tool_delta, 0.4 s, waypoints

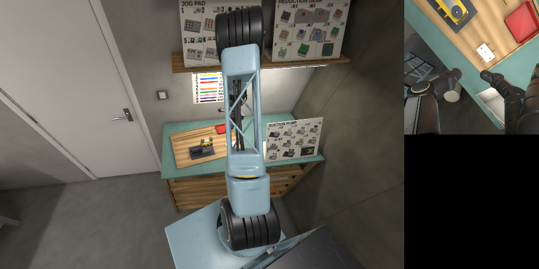R 191 781 731, 0 100 -1, 46 1 89, 35, tips 0 -31 176, 30 120 161, 0 27 178, -30 120 161. Camera 1916, 0 75 66, 100 0 0

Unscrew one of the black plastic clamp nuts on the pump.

R530492518499500594501t500500500i500504496m500501500r500504496
